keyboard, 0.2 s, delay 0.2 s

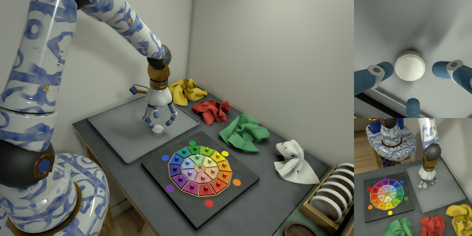R -35 556 675, 0 100 1, 67 -1 74, 52, tips 0 -34 146, 30 17 146, -30 17 146. Base. Camera 611, 4 62 78, 100 -6 0

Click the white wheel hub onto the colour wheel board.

> f12 s1
